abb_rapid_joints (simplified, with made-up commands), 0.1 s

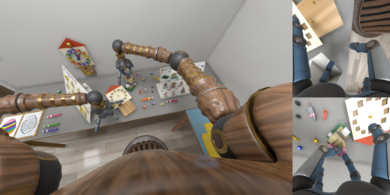R joints 10 73 -86 71 70 -88 6, 762 59 166, 3 -2 -100, 58 81 0, 11, tips 0 -15 178, 115 0 177, 0 15 179, -116 0 177. L joints 59 83 -124 137 59 -73 131, 413 221 103, 0 0 -100, -68 -73 0, 80, tips 0 49 179, 143 0 160, 0 -50 179, -146 0 158. Torso joints 390. Base. Camera 103 -9 857, 48 -9 -87, -18 -98 0
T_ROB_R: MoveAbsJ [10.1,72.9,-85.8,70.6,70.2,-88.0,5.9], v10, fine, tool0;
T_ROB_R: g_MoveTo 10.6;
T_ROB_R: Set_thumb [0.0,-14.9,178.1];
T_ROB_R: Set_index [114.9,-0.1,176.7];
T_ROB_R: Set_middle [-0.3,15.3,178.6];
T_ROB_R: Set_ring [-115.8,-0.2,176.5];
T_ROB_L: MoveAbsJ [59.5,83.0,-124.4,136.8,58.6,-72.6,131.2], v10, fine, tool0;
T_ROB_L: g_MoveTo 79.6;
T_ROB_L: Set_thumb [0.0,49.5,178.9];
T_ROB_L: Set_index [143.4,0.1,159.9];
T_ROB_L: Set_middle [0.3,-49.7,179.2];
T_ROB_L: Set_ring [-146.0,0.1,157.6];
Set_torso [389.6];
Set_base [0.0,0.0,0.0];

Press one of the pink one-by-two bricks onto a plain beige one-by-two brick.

T_ROB_R: MoveAbsJ [10.2,72.8,-85.8,70.7,70.2,-88.0,5.9], v10, fine, tool0;
T_ROB_R: g_MoveTo 0.0;
T_ROB_R: Set_thumb [0.0,-7.9,175.1];
T_ROB_R: Set_index [115.0,-0.1,176.7];
T_ROB_R: Set_middle [-0.2,4.0,172.1];
T_ROB_R: Set_ring [-115.4,-0.2,176.6];
T_ROB_L: g_MoveTo 79.0;
T_ROB_L: Set_index [147.1,0.1,156.3];
T_ROB_L: Set_middle [0.3,-49.6,179.3];
Set_base [0.0,0.1,0.0];
